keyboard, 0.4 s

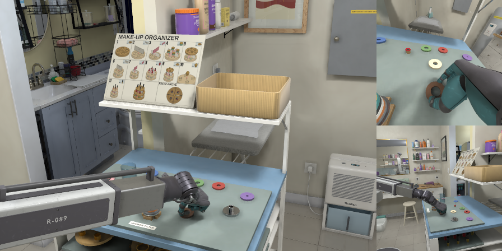R -26 743 1142, -32 90 29, 71 2 71, 19, tips 16 17 122, 15 70 122, 7 33 79, -9 29 72, -16 31 61. Base. Camera 775, -1 35 94, 100 4 0

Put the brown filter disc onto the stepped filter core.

> a1 r24 x15 thumb 1 2 -1 middle 0 -2 -5 ring 0 0 -4 little -1 1 -3
